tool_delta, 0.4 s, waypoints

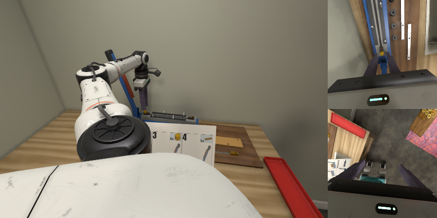R 372 106 -94, 0 100 0, 18 0 -98, 128. L -107 417 700, 1 100 0, -18 0 -98, 32. Base. Head 80 32. Camera 566, 0 53 85, 100 0 0

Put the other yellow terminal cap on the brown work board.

R500500500 L500498533500500500500 B500500500
